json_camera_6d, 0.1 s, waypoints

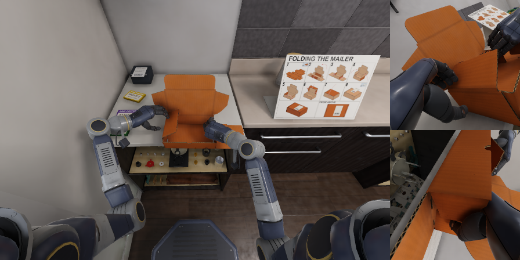R 80 -17 674, 2 -41 91, -100 -10 -2, 0, tips 14 46 121, 21 57 127, 2 56 127, -11 40 118, -28 50 109. L -146 -35 641, 51 23 83, -60 79 15, 51, tips 15 -14 124, 20 -80 125, 4 -80 126, -12 -80 122, -28 -82 109. Base. Camera 554, 0 -63 -77
{"right": {"position": [0.080, -0.017, 0.674], "rotation": [-0.096, 0.907, 0.411, -0.995, -0.097, -0.020], "gripper": 0.000, "thumb": [0.014, 0.046, 0.121], "index": [0.021, 0.057, 0.127], "middle": [0.002, 0.056, 0.127], "ring": [-0.011, 0.040, 0.118], "little": [-0.028, 0.050, 0.109]}, "left": {"position": [-0.146, -0.035, 0.641], "rotation": [0.622, 0.570, -0.537, -0.595, 0.790, 0.148], "gripper": 0.051, "thumb": [0.015, -0.014, 0.124], "index": [0.020, -0.080, 0.125], "middle": [0.004, -0.080, 0.126], "ring": [-0.012, -0.080, 0.122], "little": [-0.028, -0.082, 0.109]}, "base": [0.000, 0.000, 0.000]}

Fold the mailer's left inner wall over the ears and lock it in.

{"right": {"position": [0.079, -0.010, 0.684], "rotation": [-0.081, 0.917, 0.391, -0.996, -0.083, -0.010], "gripper": 0.000, "thumb": [0.020, 0.073, 0.105], "index": [0.019, 0.033, 0.116], "middle": [0.004, 0.042, 0.120], "ring": [-0.012, 0.048, 0.122], "little": [-0.028, 0.051, 0.109]}, "left": {"position": [-0.136, -0.032, 0.641], "rotation": [0.500, 0.650, -0.572, -0.675, 0.706, 0.212], "gripper": 0.052, "thumb": [0.015, -0.014, 0.124], "index": [0.022, -0.082, 0.125], "middle": [0.004, -0.079, 0.125], "ring": [-0.012, -0.080, 0.122], "little": [-0.028, -0.082, 0.109]}, "base": [0.000, 0.000, 0.001]}
